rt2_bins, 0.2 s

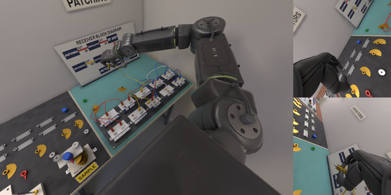R 621 -226 1071, 37 -2 -93, 67 69 26, 1, tips 14 29 90, 16 47 92, 5 38 53, -9 36 47, -18 35 43. L 497 290 1053, 5 16 -99, -97 26 0, 12, tips 14 -22 90, 14 -57 92, 5 -36 62, -8 -34 55, -18 -33 49. Base. Head -42 53. Camera 109 -49 1444, 44 -40 -80, -67 -74 0

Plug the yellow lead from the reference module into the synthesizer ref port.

0 101 128 145 112 130 158 255 128 128 128 128 128 128 128 128 128 128 128 128 128 128 128 128 128 128 128 128 128 215 128 128 128 128 128 128 128 128 128 128 128 128 128 128 128 128 128 128 128 128
